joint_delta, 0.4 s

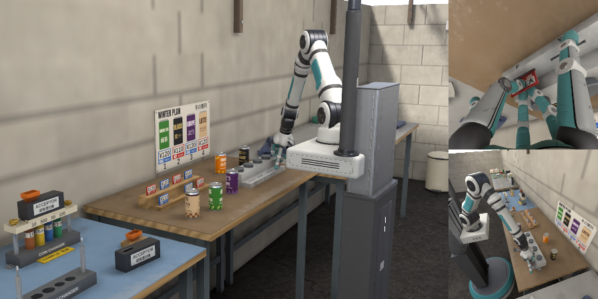R joints 41 32 118 20 15 -62, 470 -323 62, 25 -10 -96, 97 7 25, 2, tips 0 -7 146, 96 -31 143, 6 8 148, -6 8 148, -96 -31 143. Torso joints 712. Base. Camera -679 1888 656, 54 -81 -21, -83 -56 0

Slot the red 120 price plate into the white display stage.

R495507492457511545498t500512492i504499497m491489492r510490492l496499497
